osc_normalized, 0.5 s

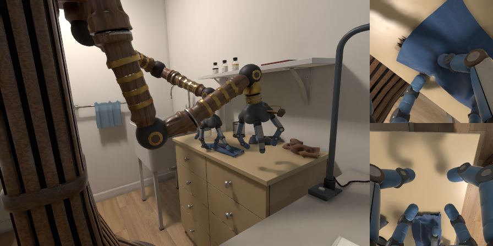R 625 -287 249, 20 0 -98, -69 71 -14, 80, tips 0 -50 179, 49 0 179, 0 49 178, -49 0 178. L 619 36 169, 0 0 -100, 100 4 0, 38, tips 0 29 179, 145 0 159, 0 -29 179, -137 0 165. Base. Camera 0 -781 494, 48 86 -18, 86 -50 -7

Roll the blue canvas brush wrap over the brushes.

[0.000, 0.000, 0.000, 0.000, 0.000, 0.000, 0.18, 0.000, 0.000, 0.000, 0.000, 0.000, 0.000, 0.000, 0.000, 0.000, 0.000, 0.000, 0.000, -0.001, 0.000, -0.019, 0.000, 0.000, 0.000, 0.70, 0.000, -0.032, -0.001, 0.000, 0.000, 0.000, -0.002, 0.035, 0.005, -0.020, 0.000, -0.017, 0.000, 0.000, 0.000]
